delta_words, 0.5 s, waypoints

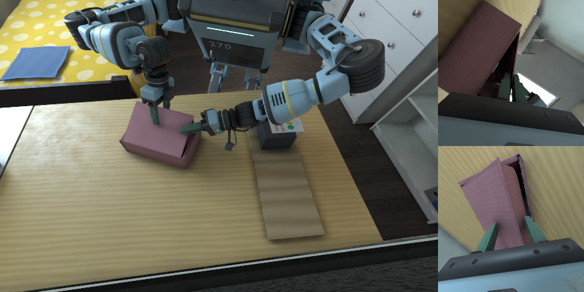R -184 535 440, -9 96 -25, 35 27 90, 57. L -103 540 384, -96 24 -13, -19 -93 -32, 6. Base. Camera 653, 2 86 52, 100 -2 0

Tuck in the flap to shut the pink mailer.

R down 8 away 2 tipnear 3 tipleft 1 close 2 L right 1 down 5 away 3 tipnear 4 tipleft 1 close 6 B500500500
